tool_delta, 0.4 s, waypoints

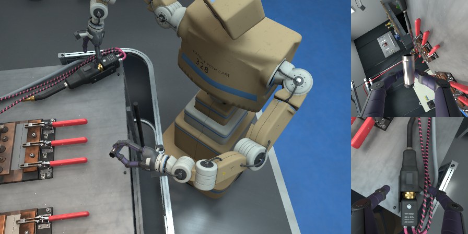R -343 1044 889, -30 93 -22, -55 1 83, 85, tips 0 -51 146, 0 51 147. L -181 982 434, -94 11 32, -5 89 -46, 14, tips 0 15 145, 0 -16 146. Camera 1163, 1 87 50, 100 -2 0

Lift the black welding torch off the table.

R500500500500500500501t500500500i500500500 L426532474498484462486t500470482i500545469
